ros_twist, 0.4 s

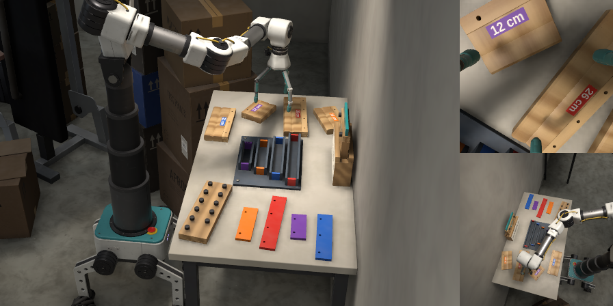R 570 162 85, -1 -1 -100, 99 15 -1, 146, tips 0 -79 199, 69 40 200, -69 39 199. Base. Camera 672 -2071 1381, -10 82 -57, 99 13 0

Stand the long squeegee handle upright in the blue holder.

twist: {linear: {x: 0.011, y: 0.016, z: -0.024}, angular: {x: 0.02, y: 0.00, z: -0.08}}
gripper: {position: 0.146}
thumb: {thumb_x: 0.000, thumb_y: 0.000, thumb_z: 0.000}
index: {index_x: 0.000, index_y: 0.000, index_z: 0.000}
middle: {middle_x: 0.000, middle_y: 0.000, middle_z: 0.000}
cmd_vel: {linear: {x: 0.000, y: 0.000}, angular: {z: 0.000}}
